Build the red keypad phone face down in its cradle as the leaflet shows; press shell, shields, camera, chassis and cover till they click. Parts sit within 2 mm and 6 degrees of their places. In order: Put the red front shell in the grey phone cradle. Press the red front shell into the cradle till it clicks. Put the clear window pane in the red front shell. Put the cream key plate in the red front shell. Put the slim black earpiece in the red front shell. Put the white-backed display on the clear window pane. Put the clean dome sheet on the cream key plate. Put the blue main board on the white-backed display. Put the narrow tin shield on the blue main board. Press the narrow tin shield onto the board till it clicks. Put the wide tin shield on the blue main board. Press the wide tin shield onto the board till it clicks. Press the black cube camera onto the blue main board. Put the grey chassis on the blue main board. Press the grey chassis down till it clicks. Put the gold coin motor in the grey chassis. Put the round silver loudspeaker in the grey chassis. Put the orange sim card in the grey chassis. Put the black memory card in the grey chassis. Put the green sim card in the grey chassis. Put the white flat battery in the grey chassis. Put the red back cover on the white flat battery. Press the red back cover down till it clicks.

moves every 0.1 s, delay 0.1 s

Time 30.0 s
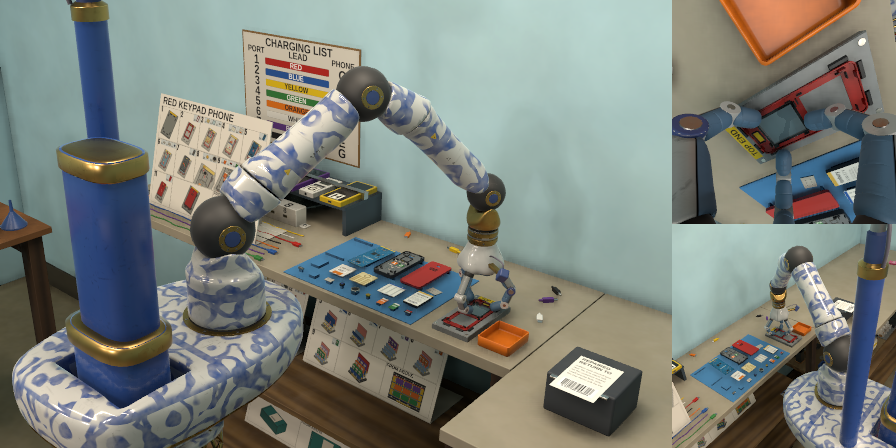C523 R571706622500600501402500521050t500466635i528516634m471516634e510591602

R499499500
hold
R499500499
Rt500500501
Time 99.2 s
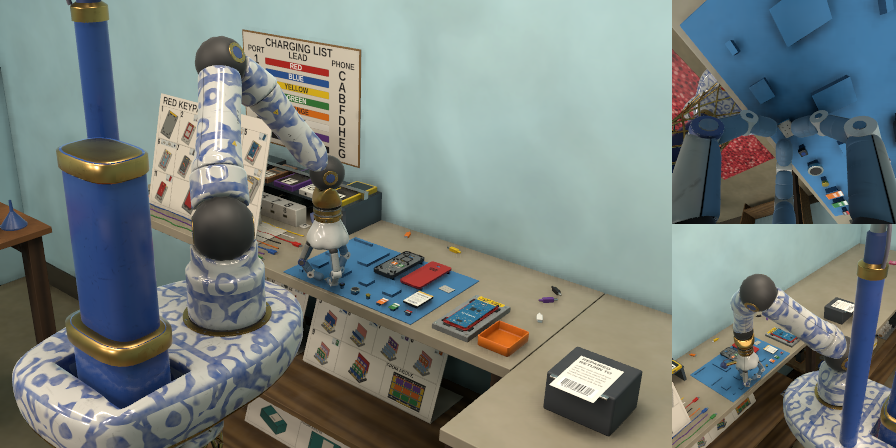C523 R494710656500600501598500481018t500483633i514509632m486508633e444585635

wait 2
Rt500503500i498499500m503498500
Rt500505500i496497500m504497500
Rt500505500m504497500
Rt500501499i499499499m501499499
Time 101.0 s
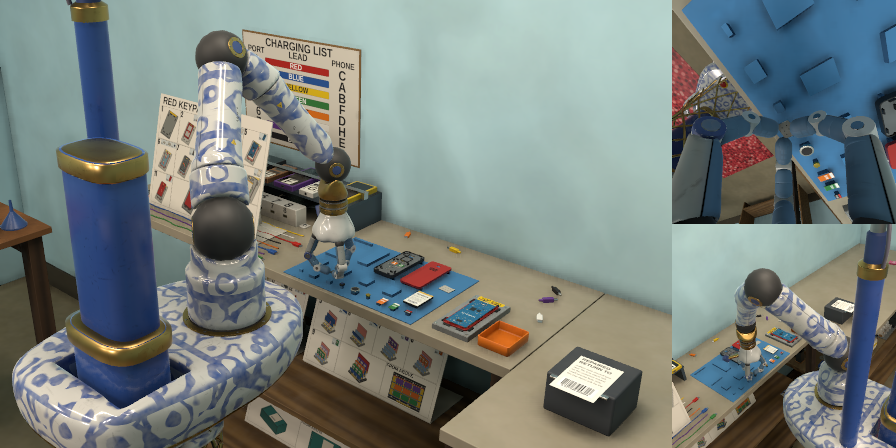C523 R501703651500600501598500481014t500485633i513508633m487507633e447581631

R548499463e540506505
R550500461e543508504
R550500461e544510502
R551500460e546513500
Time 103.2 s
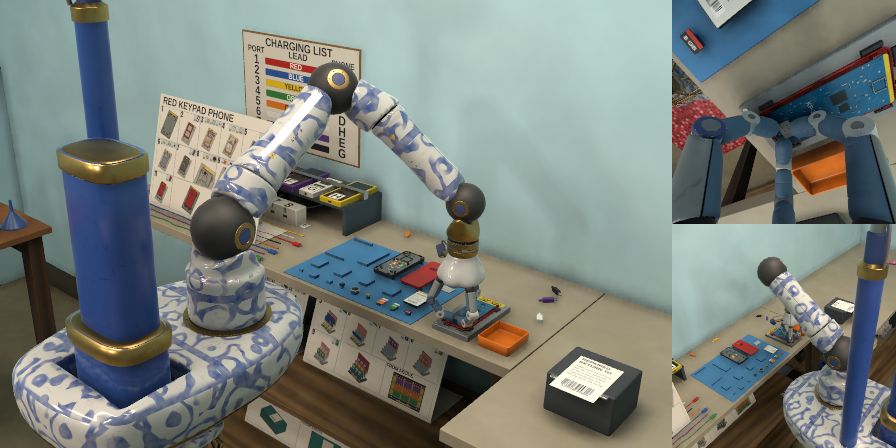C523 R560707609501600501598500481014t500485633i514508633m487507633e497595624

hold
R500500499
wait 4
Rt500501500i498499499m502500499
Rt500500499i499500500m501500500
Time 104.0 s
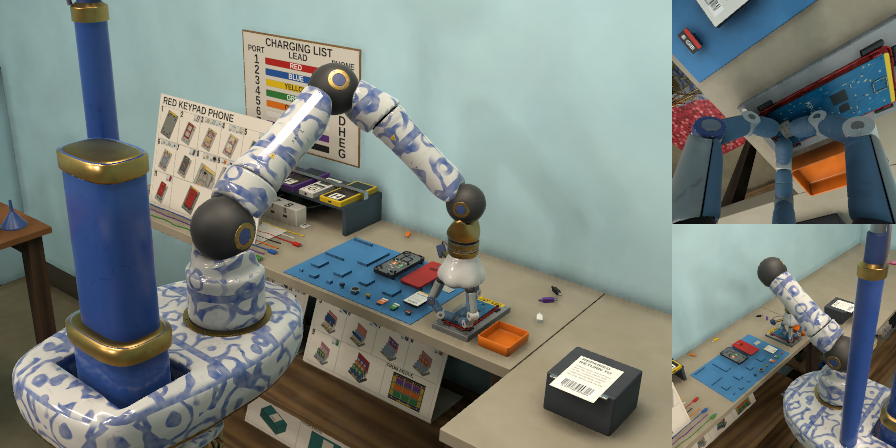C523 R560707609501600501598500481014t500485633i514508633m487507633e497595624

Rt500499500i501501500m499501500
Rt500498500i502501500m498501500
Rt500497500i503502500m497502500
Ri502501500
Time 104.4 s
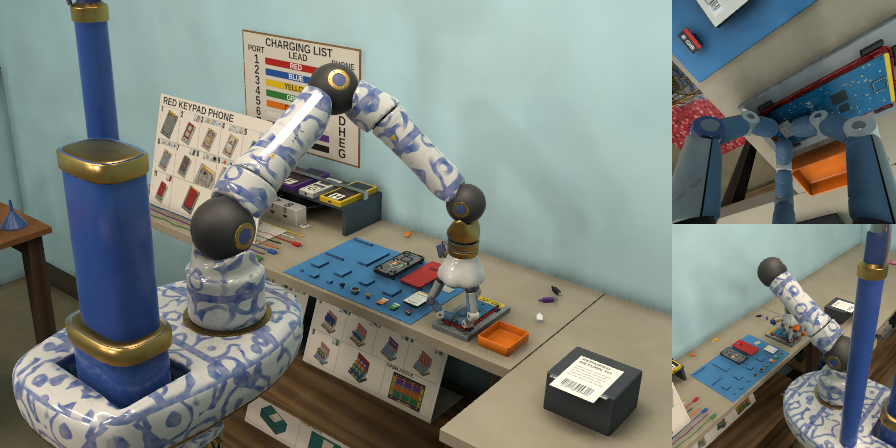C523 R560707609501600501598500481018t500483633i515509633m486508633e497595624

Rm498501500
hold
R499499499
R499498499
R499498499
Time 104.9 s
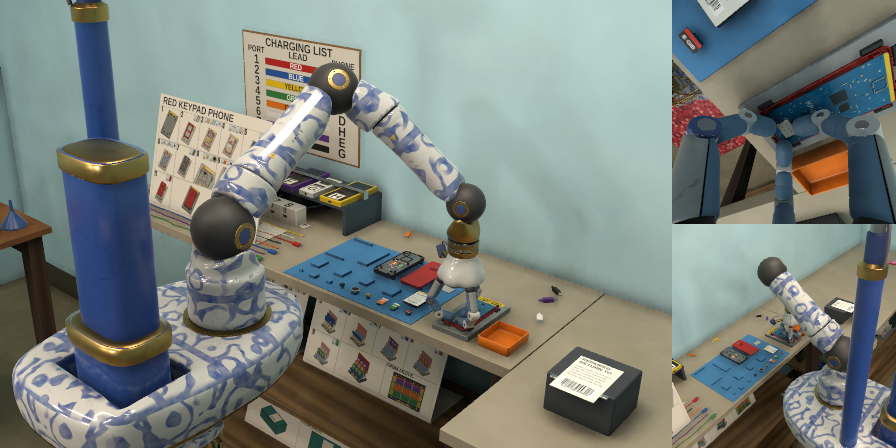C523 R560706608501600501598500481021t500482632i516509633m484509633e497595624

R500497499
hold
hold
hold
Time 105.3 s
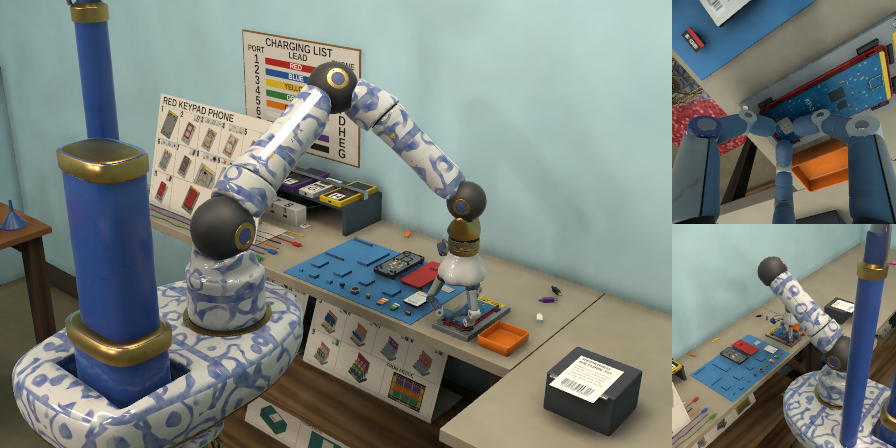C523 R561706608501600501598500481021t500482632i516509633m484509633e497594624

R499500500t500505501i496497500m505497500
R500500501
R500500501t500505500i495498500
R500500501t500505500i495498500m505497500
R500501500t500502498i497499498m503498498
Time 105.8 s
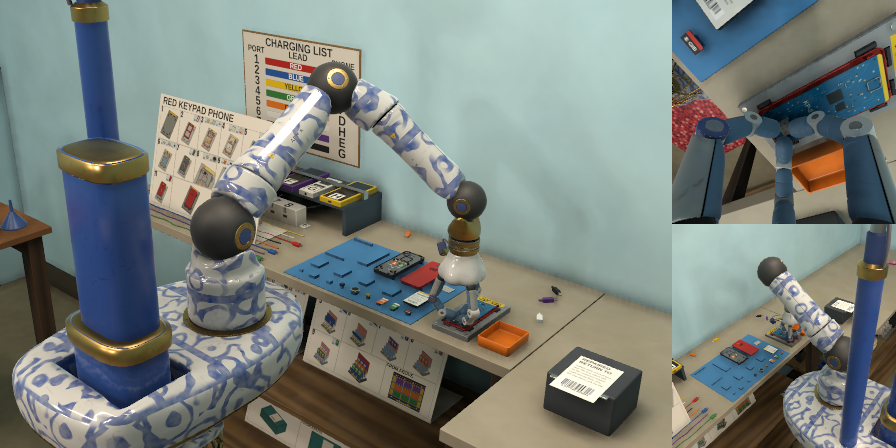C523 R561706609501600501598500481009t500488633i511507633m489506633e497594624

Rt500507495i491495493m509495493
R500503499t500501499i498499499m502499498
R499504499t500505498i494496497m506496496
R499505500t500504498i495497497m506496496
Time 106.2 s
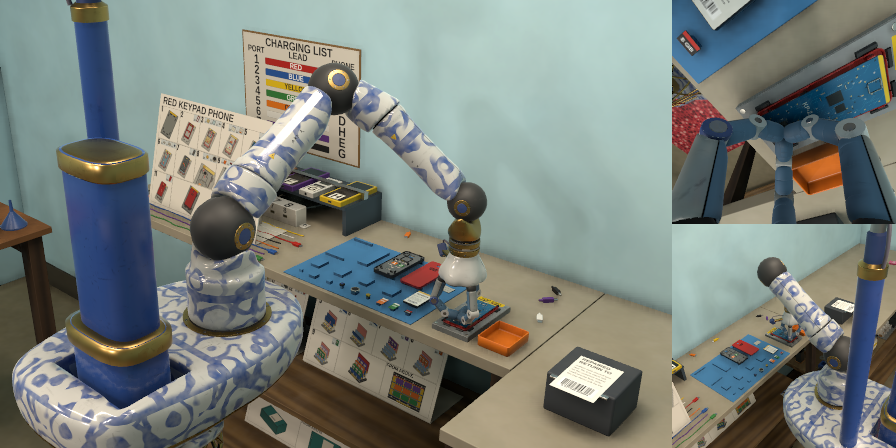C523 R561707609501600501598500481000t500491631i507504630m493504630e497595624

R499504500t500499502i502501502m499501502
R500505499t500500501i499500500m501500500
Rt500502499i497498499m504498498
hold
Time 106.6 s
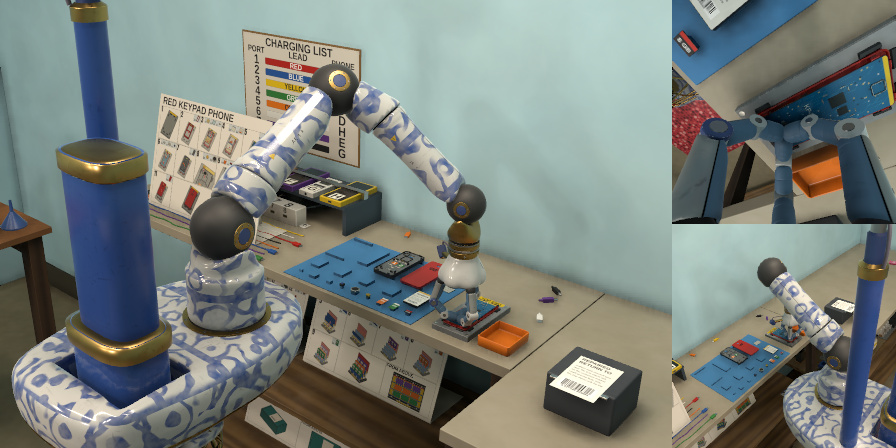C523 R561707609501600501598500481000t500492630i507504630m494503630e498595624

hold
Rt500503499i496498498
Rm505498498
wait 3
R499500500
R499495500m504498498
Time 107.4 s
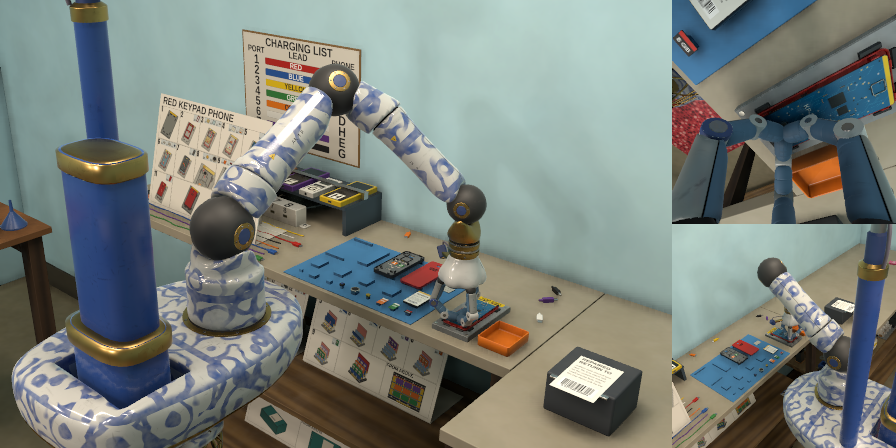C523 R561707609501600501598500481000t500492631i506503630m494503630e497595624

R499490503500499500500t500499500i500501500m500501499
R499487509500497500500t500491501i508505501m492505501
R499491525500493500500t500486502i513508502m487508502
R499495541500488500500m488507502e490508517
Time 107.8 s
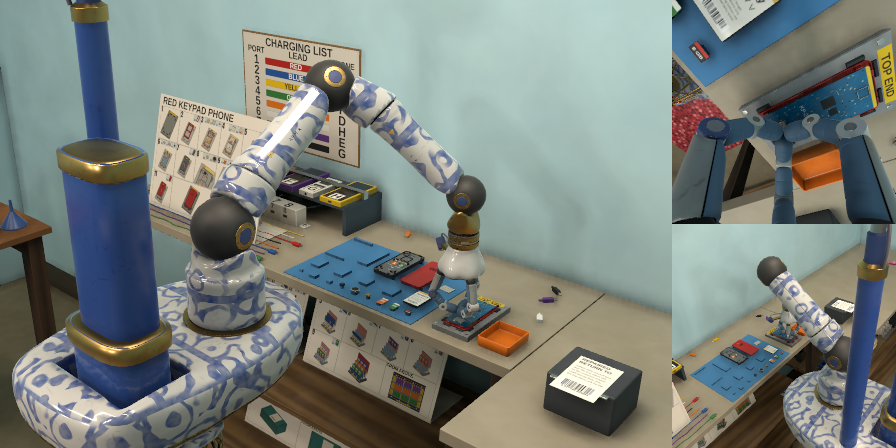C523 R561703615501600501599500486013t500484632i512507631m488507631e494593625

R497498553500484500500t500493501e489512521
R497500559500482500500e490514520
R497500558501482500500e493515518
R498500551501484500500
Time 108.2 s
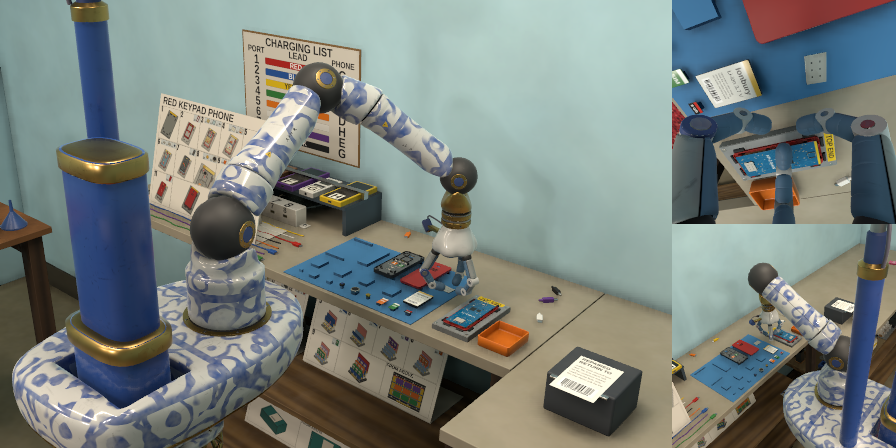C523 R559702640500600501599500512029t500477633i519511632m480511633e489597633

R498500534501489500500
R499500516501495499500
R498500506
R499500501
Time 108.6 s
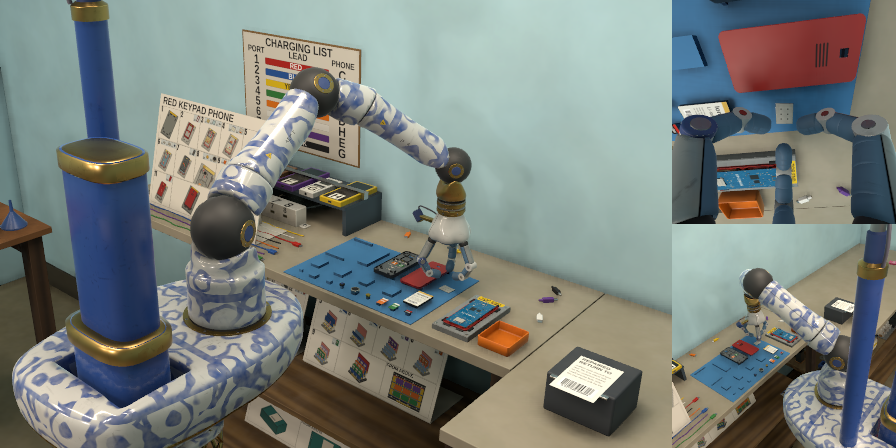C523 R559702650501600501597499523030t500477633i519511632m480511633e488600636

R500500499500500500500
hold
hold
R499505498
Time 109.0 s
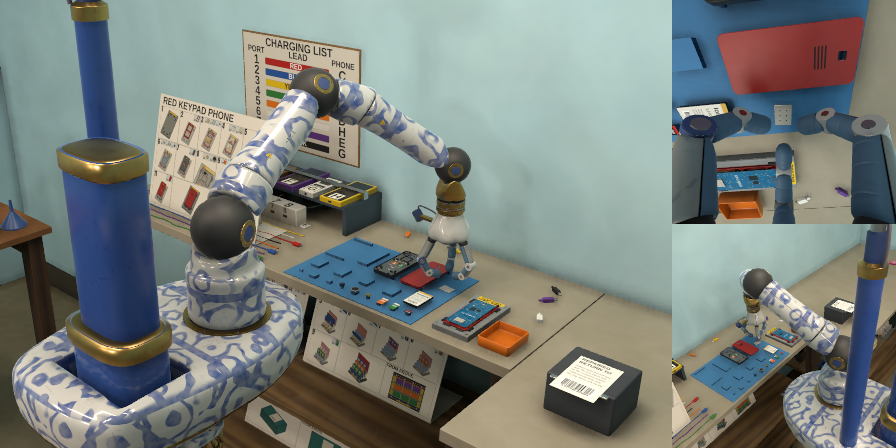C523 R559702650500600501597499523030t500477633i519511632m480511633e488600636

R500510498
R500513499
R500515499
R499513499
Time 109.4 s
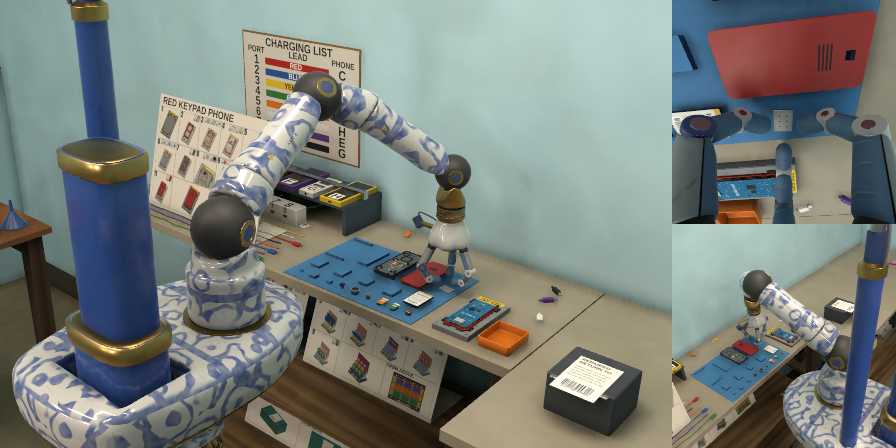C523 R559708650500600501597499523030t500477633i519511632m480511633e490602637

R499510499
R499506498500500500500
R500504499
hold
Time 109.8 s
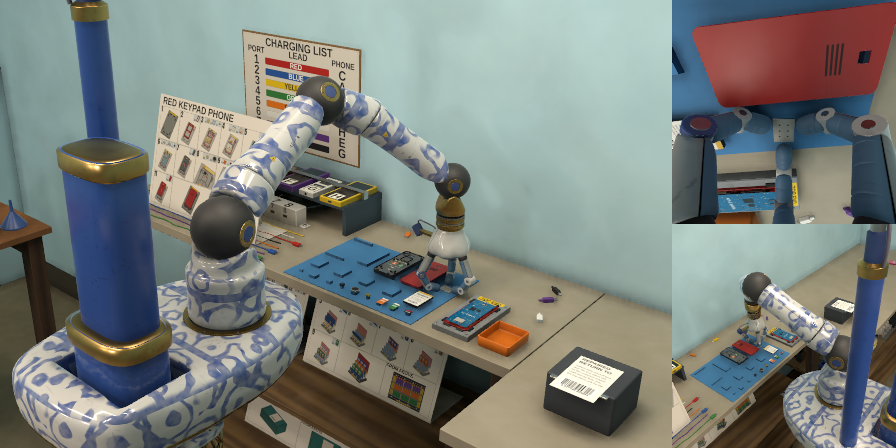C523 R559711650500600501597500523029t500477633i519511632m480511633e491604637

R499501499
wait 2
Rt500506500i496498500m504498500
hold
Ri496498500m504498500
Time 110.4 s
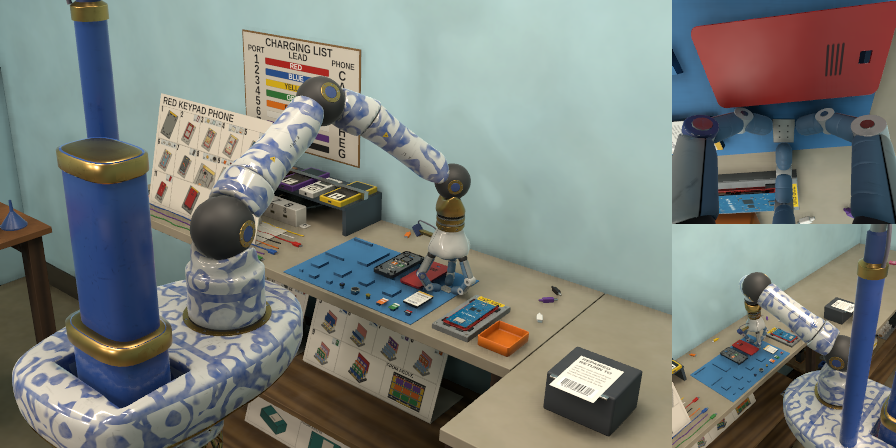C523 R559711650500600501597500523024t500481633i517511632m482510633e491604637

Rt500499500i500499500m501500500
Rt500501498i497498498m503498498
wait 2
Rm502499499
hold
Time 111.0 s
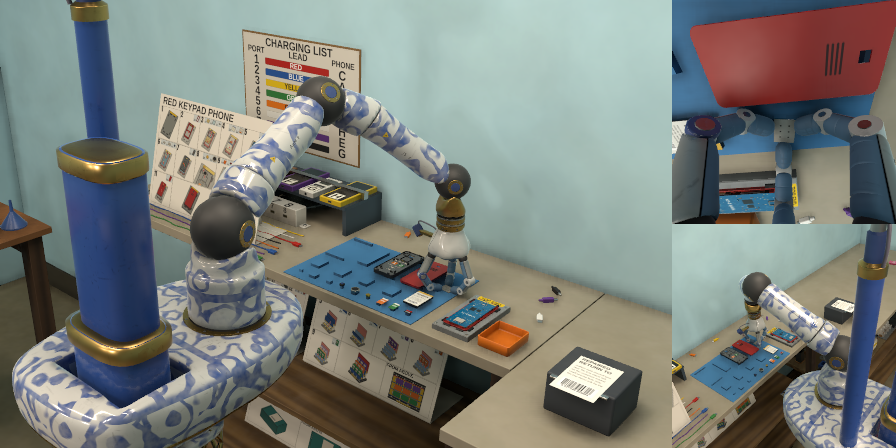C523 R559711650500600501597499523024t500481632i517510632m483510632e491604637

hold
R499496499
R499491498
R501485494
R504482486500499500500
R509485472500497500500
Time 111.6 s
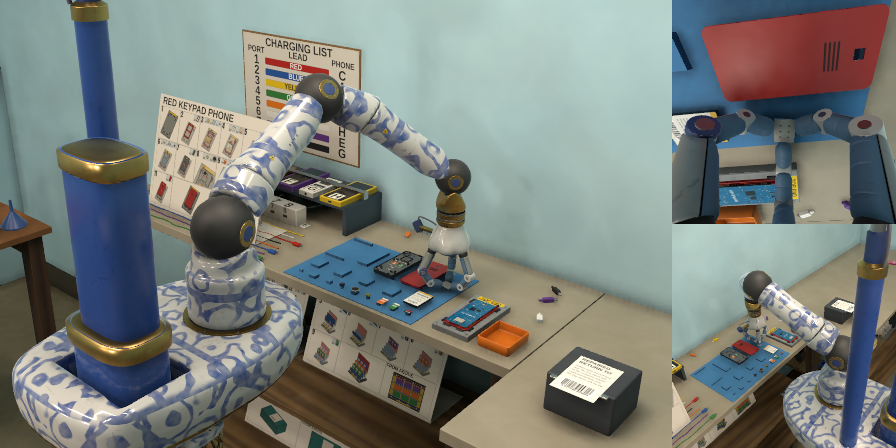C523 R560706648500600501597499523024t500481632i517510632m483510632e490600635

R513490459500496500500e515497486
R516495451500495500500e520500484
R517500450500495500500e523503483
R514503460500496500500
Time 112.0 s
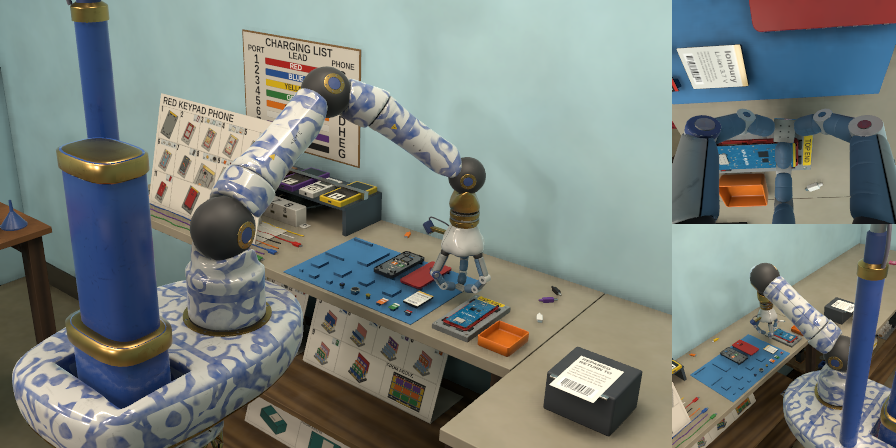C523 R566703630501600501596499529024t500481632i517510632m483510632e497597627

R509504473500497500500
R503504486
R500503495
R500502498
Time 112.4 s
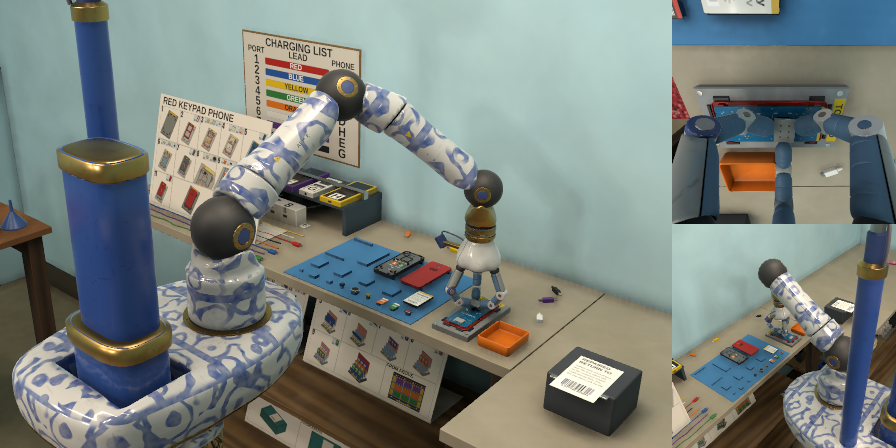C523 R570704620500600502594499533024t500481632i517510632m483510632e501598624

hold
hold
hold
R499503499499498500500
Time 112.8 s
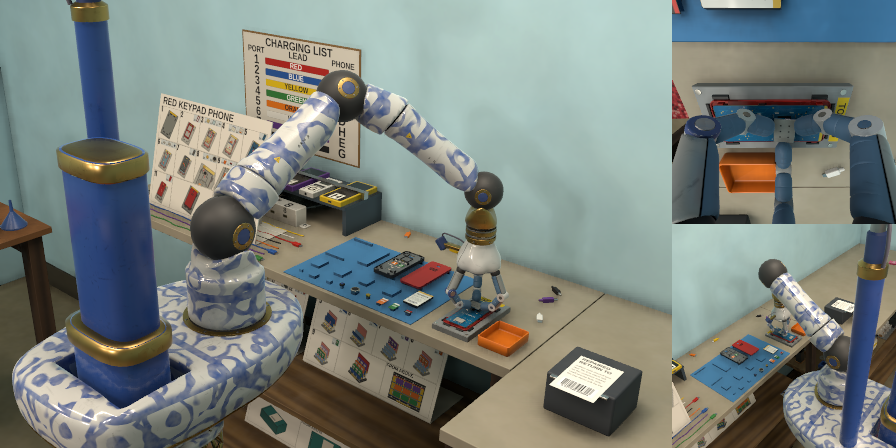C523 R570705620501600502595499533024t500481632i517510632m483510632e501598624

R499505499499495500500
R499505499500496500500
R499503499500497500500
R499502499
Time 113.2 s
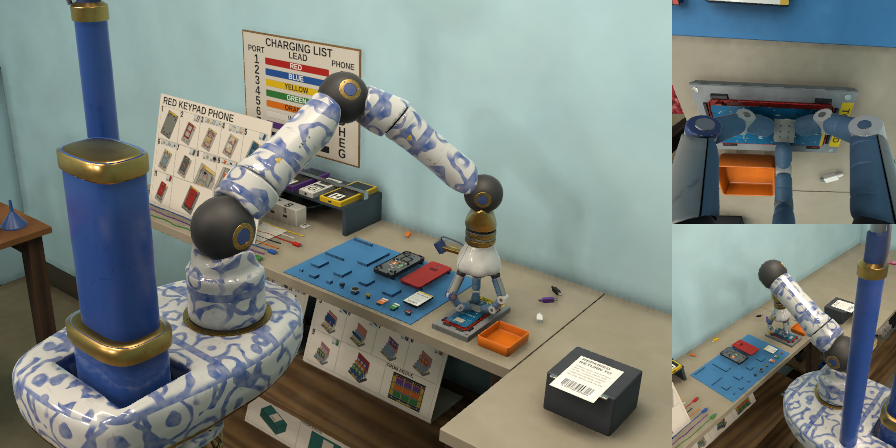C523 R570707620500600501593499538024t500481632i517510632m483510632e502599624

hold
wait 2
Rt500501500i499499499m502500499
Rt500500501i499500500m501500500
Rt500499500i501501500m499501500
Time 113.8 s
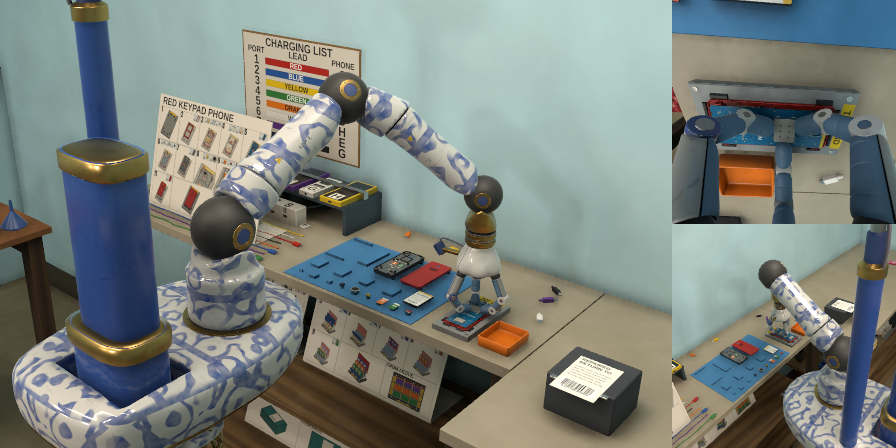C523 R570707620500600500592499538024t500481632i517510632m483510632e502599624

Rt500498500i502501500m498501500
hold
Rt500498500
hold
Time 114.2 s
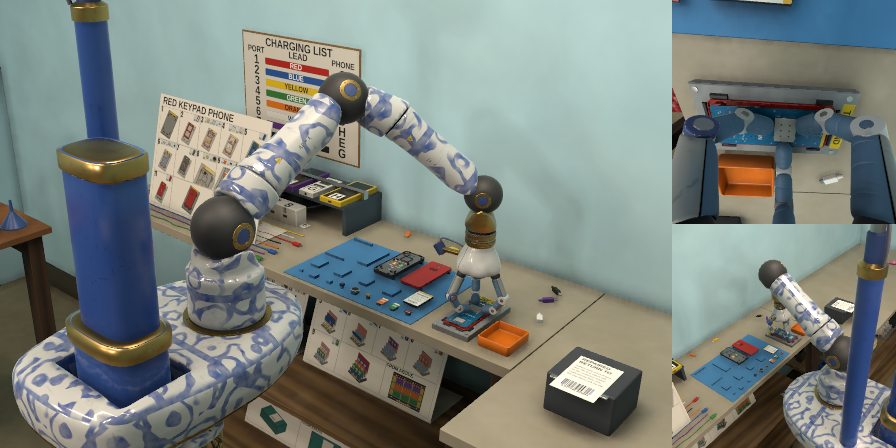C523 R570707620500600500592499538027t500479632i519511632m481511633e502599624

Rt500499500
R499499499
R499498499
R499497499
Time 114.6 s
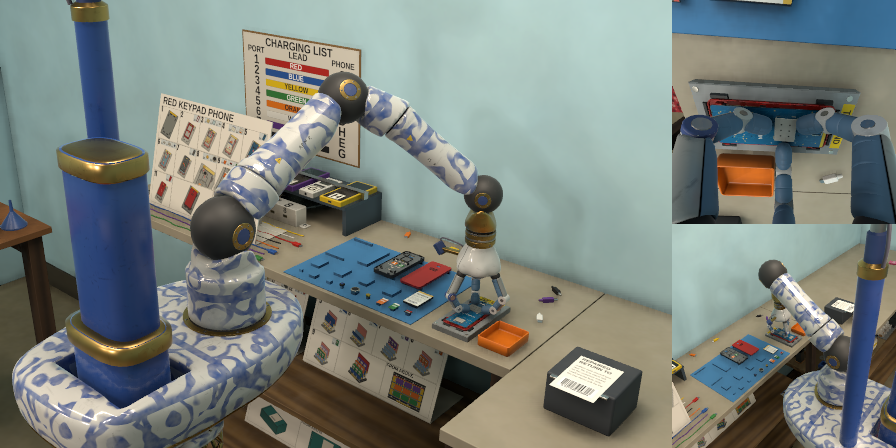C523 R570706620500600501592499538028t500478632i519511632m481511633e502599624

R499497500m499501500
hold
R500499499
hold
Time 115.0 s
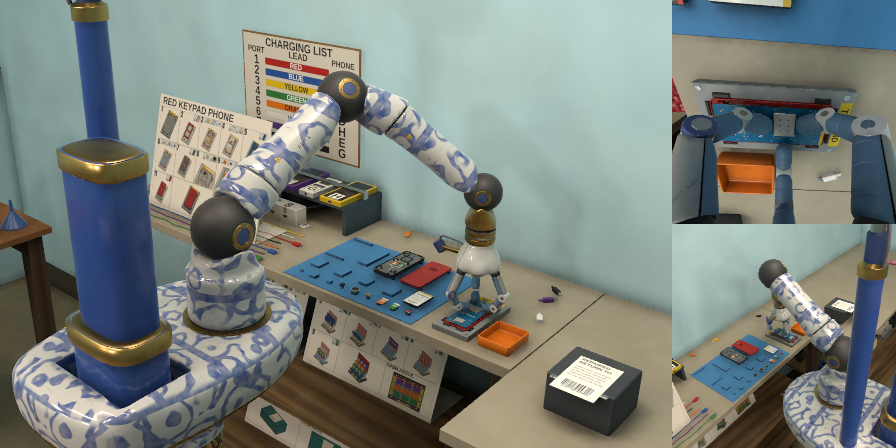C523 R570706620500600500592499538029t500478632i519511632m480511633e501598624

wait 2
R499499499
R499498499
R499497500501498500500
R499497500501495500500
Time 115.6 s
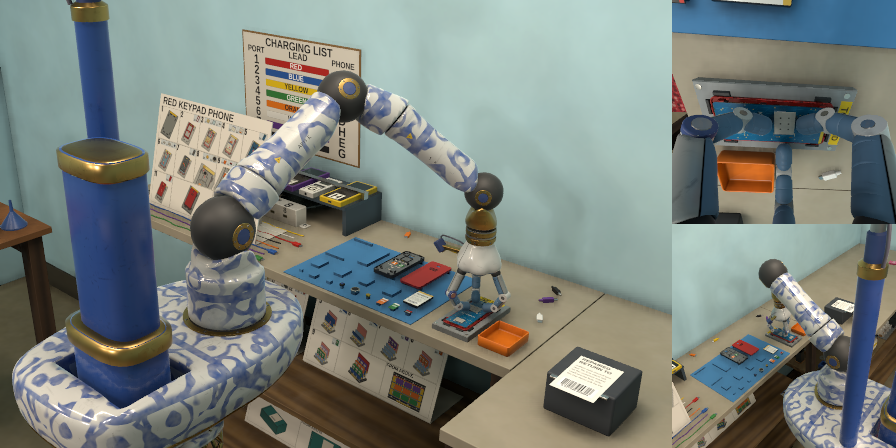C523 R570705620500600501592499539029t500478632i519511632m480512633e501598623

R499499499500484500500
R498500500500472500500
R498500500500463500500e504500495
R498500500500458500500
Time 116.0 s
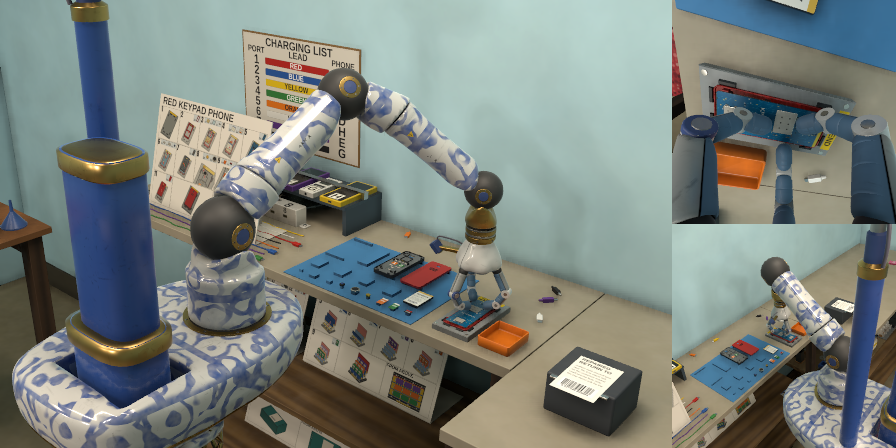C523 R570705620500600501576499565029t500478632i519511632m480512633e502596620

R498500500500458500500
R499500500500463500500
R499500500500475500500
R499500500500487500500
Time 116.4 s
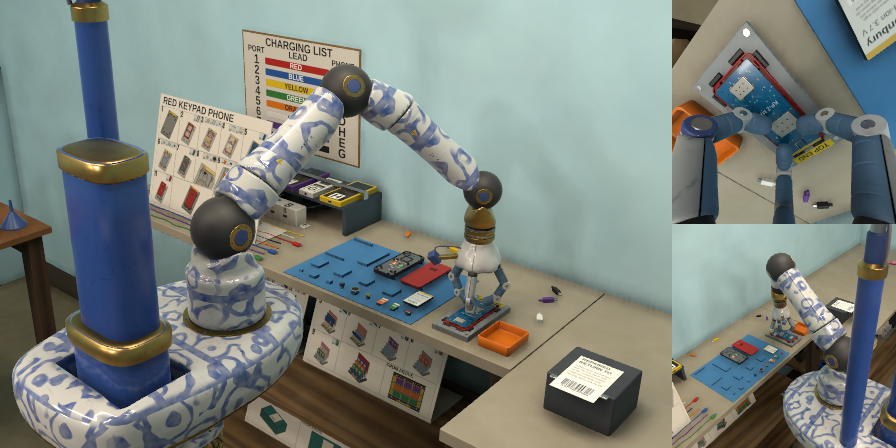C523 R570704621500600501527499596029t500478632i519511632m480512633e503593616

R499500499500495500500
hold
R499500499500500500500
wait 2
R499503500
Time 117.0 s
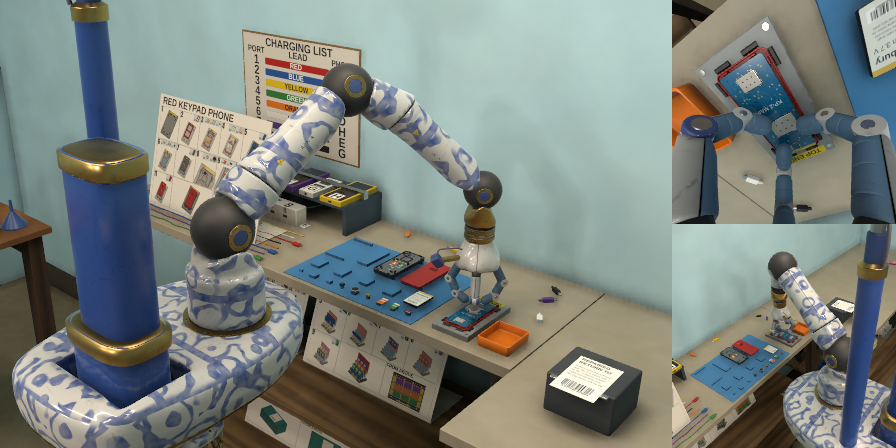C523 R570704621500600501519499598029t500478632i519511632m480512633e503593615

R499506500
R499505499
R499503499
R500502499
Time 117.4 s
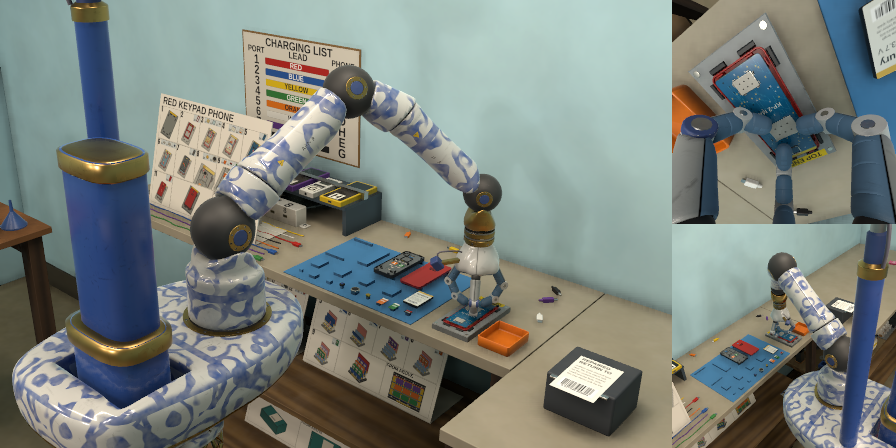C523 R570706621500600501519499598029t500478632i519511632m480512633e504594616

R501501498
R501500497
R502499497t500499500
R502500497
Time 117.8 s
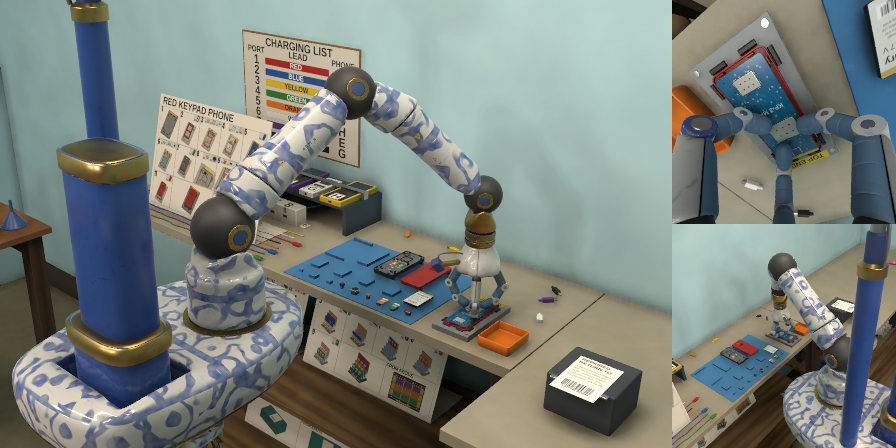C523 R570707620500600501520499598029t500478632i519511632m480512633e505595615

R501500498
hold
hold
hold
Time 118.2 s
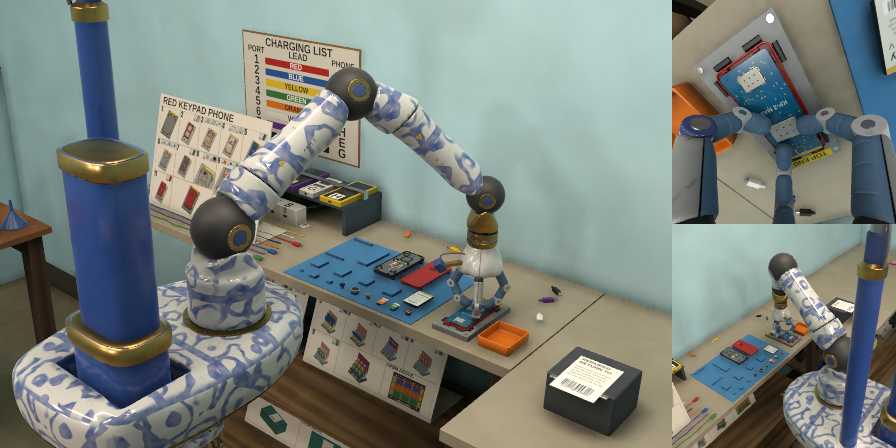C523 R571707620500600501519499598030t500477632i519511632m480512633e505595615

R498499500
R498495500
R499491500
R499487499
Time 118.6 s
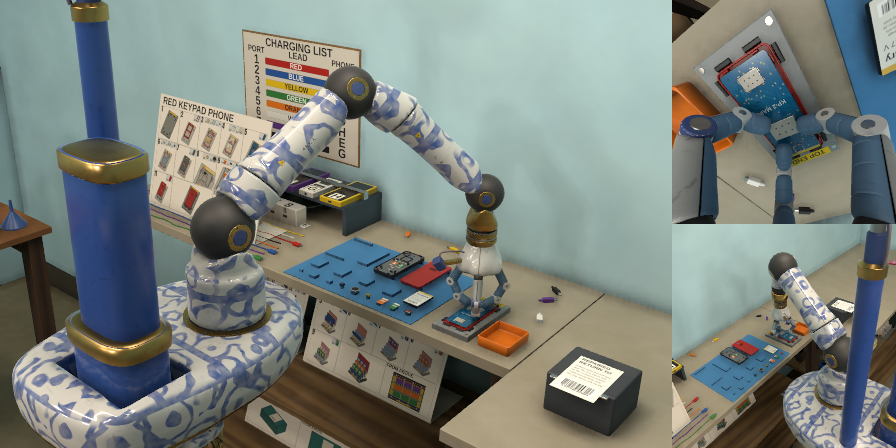C523 R571705620500600501519499598030t500477632i519511632m480512633e504594615

R499485499
R499487499
R499490499e498502505
R499495499
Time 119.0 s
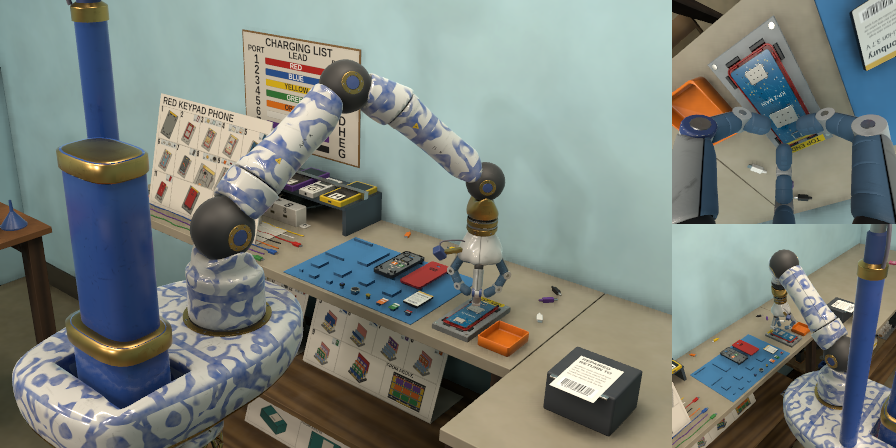C523 R571699620500600501519499598030t500477632i519511632m480512633e502591615

hold
hold
hold
R499500500500503500500
R499500500500507500500
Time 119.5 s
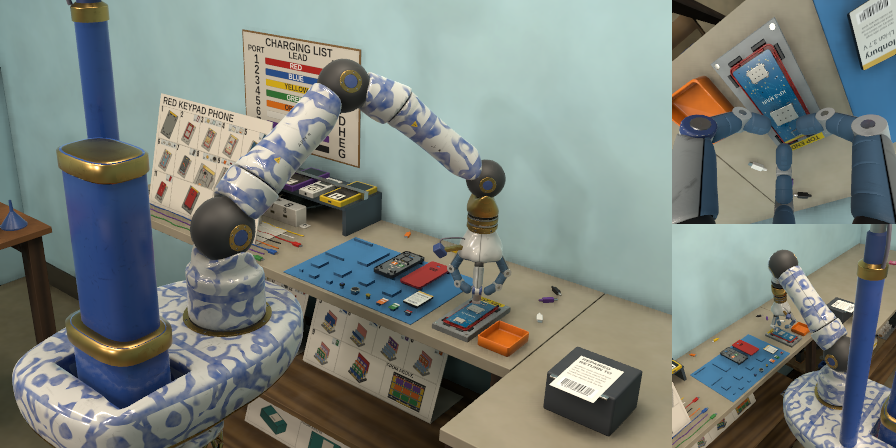C523 R571699620500600501520499598030t500477632i519511632m480512633e502591615

R499500499500517500500
R500500499500527500500
R500500500500535499500
R499500500500539499500
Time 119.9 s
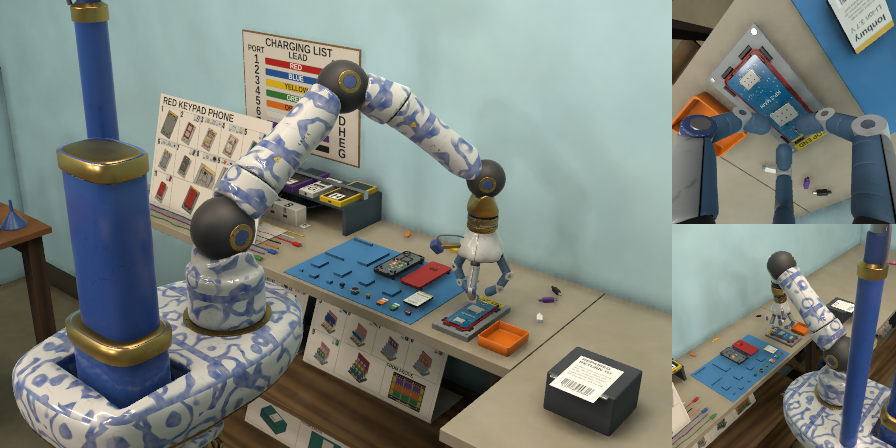C523 R571699620500600501550499587030t500477632i519511632m480512633e501593618

R499502500500540500500
R499505499500538500500e501515515
R500509499500530500500e502515514
R499512499501520500500e505515510
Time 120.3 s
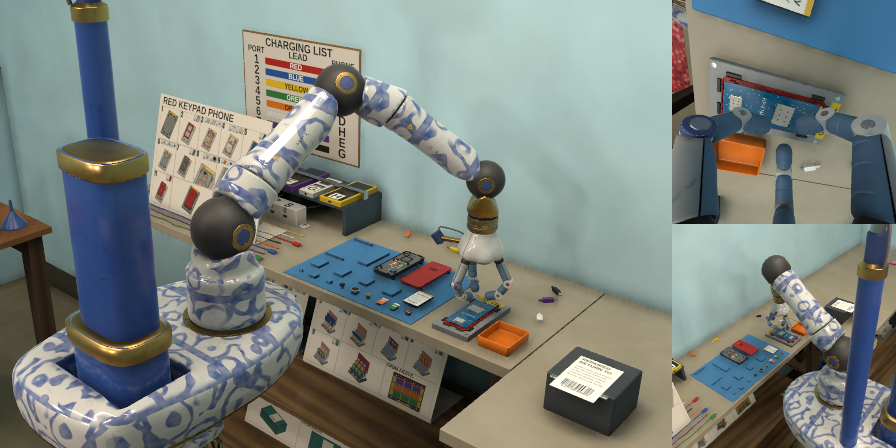C523 R571700620500600501589500545030t500477632i519511632m480512633e500596623

R499511499501510499500e505512506
R499508499500503499500e504509504
R499504500
R500501500500500500500
